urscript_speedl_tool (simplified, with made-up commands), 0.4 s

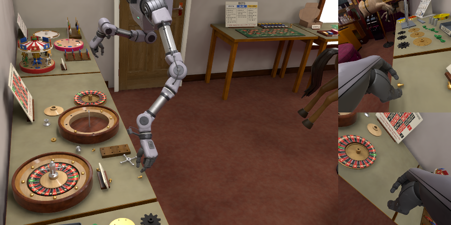R -416 848 2181, 23 93 30, -87 33 -36, 10, tips 15 29 124, 22 64 126, 5 44 74, -11 40 66, -27 38 59. L -47 1026 1216, -29 94 -18, -65 -6 76, 13, tips 15 -27 125, 22 -66 126, 5 -44 74, -11 -40 66, -27 -38 60. Base. Camera 1078, 4 50 86, 100 -9 0

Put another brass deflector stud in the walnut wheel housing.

right: speedl(in_tool([0.000, 0.000, 0.000, 0.00, 0.00, 0.00]), a=5)
right: rq_move(228)
right: set_thumb([0.000, 0.000, 0.000])
right: set_index([0.000, 0.000, 0.000])
right: set_middle([0.000, 0.000, 0.000])
right: set_ring([0.000, 0.000, 0.000])
right: set_little([0.000, 0.000, 0.000])
left: speedl(in_tool([-0.006, -0.001, 0.018, 0.00, 0.00, 0.00]), a=5)
left: rq_move(221)
left: set_thumb([0.000, 0.000, 0.000])
left: set_index([0.000, 0.000, 0.000])
left: set_middle([0.000, 0.000, 0.000])
left: set_ring([0.000, 0.000, 0.000])
left: set_little([0.000, 0.000, 0.000])
set_base([0.000, 0.000, 0.000])
